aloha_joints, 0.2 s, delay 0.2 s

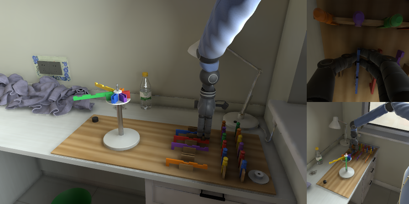R joints 87 55 -123 75 -55 7 -67, 776 -617 38, 0 0 -100, -100 1 0, 0, tips 0 -12 175, 15 11 177, -15 11 177. Torso joints 851. Base. Camera -56 -615 558, 88 24 -41, 25 -97 -1
[1.520, 0.954, -2.145, 1.305, -0.963, 0.117, -1.163, 0.00, 0.000, -0.012, 0.175, 0.015, 0.011, 0.177, -0.015, 0.011, 0.177, 0.851, 0.000, 0.000, 0.000]

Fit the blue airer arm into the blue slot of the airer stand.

[1.593, 0.989, -2.142, 1.385, -1.026, 0.104, -1.113, 0.00, 0.000, 0.010, 0.163, 0.015, -0.008, 0.168, -0.015, -0.008, 0.168, 0.850, 0.000, 0.000, 0.000]
